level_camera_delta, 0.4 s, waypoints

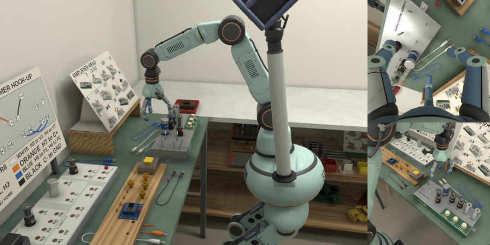R -139 625 1422, 0 100 0, -99 0 11, 101, tips 0 -78 146, 42 25 146, -42 25 147. Base. Camera 1668, -1 42 91, 100 1 0

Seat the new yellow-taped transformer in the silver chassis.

R469552362499509501499t500500500i500500500m500500500 B500500500
